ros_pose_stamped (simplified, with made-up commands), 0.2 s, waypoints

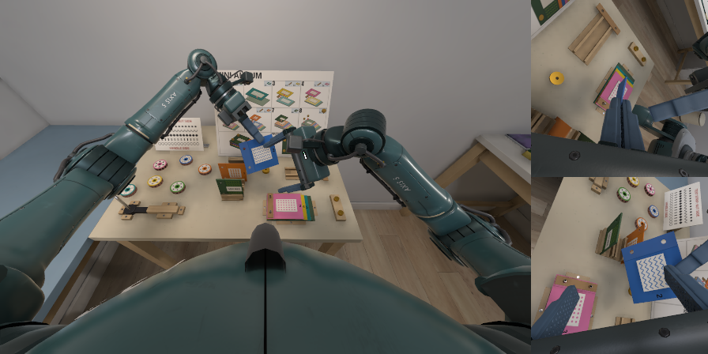R 411 -28 971, 31 63 -71, 74 31 60, 108. L 503 18 989, -29 -62 -73, -77 -30 56, 1. Base. Head 0 50. Camera 106 0 1294, 64 0 -76, 0 -100 0
right_pose: {position: {x: 0.4111, y: -0.0278, z: 0.9708}, orientation: {x: -0.446, y: -0.810, z: -0.381, w: 0.017}}
right_gripper: {position: 0.1076}
left_pose: {position: {x: 0.5033, y: 0.0182, z: 0.9895}, orientation: {x: 0.806, y: -0.463, z: 0.031, w: 0.368}}
left_gripper: {position: 0.0009}
base: {forward: 0.0000, left: 0.0000, turn_left: 0.000}
head: {pan: 0.000, tilt: 0.871}

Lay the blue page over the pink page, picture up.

right_pose: {position: {x: 0.4157, y: -0.0243, z: 0.9892}, orientation: {x: -0.400, y: -0.818, z: -0.414, w: -0.008}}
left_pose: {position: {x: 0.4987, y: 0.0018, z: 0.9888}, orientation: {x: 0.817, y: -0.407, z: 0.004, w: 0.408}}
left_gripper: {position: 0.0000}
head: {pan: 0.002, tilt: 0.870}
